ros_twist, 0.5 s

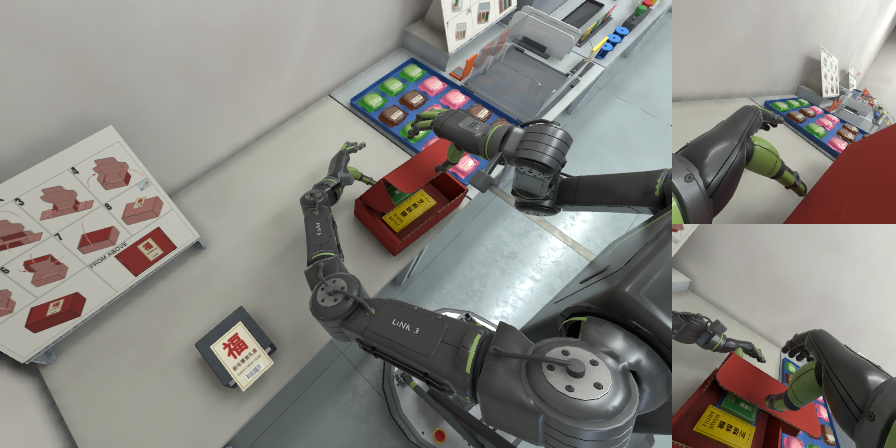R 445 -1 1056, 39 4 -92, 92 7 39, 73, tips 15 3 125, 21 91 126, 4 91 125, -12 91 122, -27 93 108. L 601 6 861, -17 -86 -49, -92 32 -24, 96, tips 15 11 123, 21 -104 125, 4 -106 125, -13 -107 121, -28 -104 102. Base. Camera 181 429 1597, 39 -29 -87, -60 -80 0

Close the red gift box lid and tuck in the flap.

right_twist: {linear: {x: 0.020, y: 0.005, z: -0.079}, angular: {x: -0.03, y: 0.45, z: -0.07}}
right_gripper: {position: 0.073}
right_thumb: {thumb_x: 0.000, thumb_y: 0.000, thumb_z: 0.000}
right_index: {index_x: 0.000, index_y: 0.000, index_z: 0.000}
right_middle: {middle_x: 0.000, middle_y: 0.000, middle_z: 0.000}
right_ring: {ring_x: 0.000, ring_y: 0.000, ring_z: 0.000}
right_little: {little_x: 0.000, little_y: 0.000, little_z: 0.000}
left_twist: {linear: {x: 0.000, y: 0.000, z: 0.000}, angular: {x: 0.00, y: 0.00, z: 0.00}}
left_gripper: {position: 0.096}
left_thumb: {thumb_x: 0.000, thumb_y: 0.000, thumb_z: 0.000}
left_index: {index_x: 0.000, index_y: 0.000, index_z: 0.000}
left_middle: {middle_x: 0.000, middle_y: 0.000, middle_z: 0.000}
left_ring: {ring_x: 0.000, ring_y: 0.000, ring_z: 0.000}
left_little: {little_x: 0.000, little_y: 0.000, little_z: 0.000}
cmd_vel: {linear: {x: 0.000, y: 0.000}, angular: {z: 0.000}}
